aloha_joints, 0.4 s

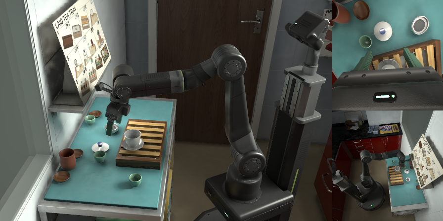R joints 19 24 71 -5 74 25, 531 -248 128, 15 -14 -98, -68 -73 0, 80. Torso joints 247. Base. Camera 884 890 927, -39 -76 -52, -90 44 2
[0.325, 0.412, 1.241, -0.090, 1.296, 0.441, 0.73, 0.247, 0.000, 0.000, 0.000]

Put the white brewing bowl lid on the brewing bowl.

[0.350, 0.570, 1.148, -0.075, 1.222, 0.361, 0.36, 0.247, 0.000, 0.000, 0.000]
